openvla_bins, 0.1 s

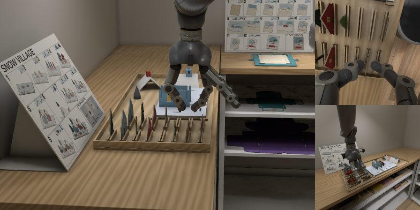R 84 -4 1392, -1 95 32, 100 2 -4, 12, tips 0 -18 176, 30 125 157, 0 17 178, -30 124 157. Base. Camera 531, -2 -95 -31

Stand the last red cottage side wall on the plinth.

128 132 129 128 132 130 21 128 128 128 128 128 128 128 128 128 128 128 128 128 128 128
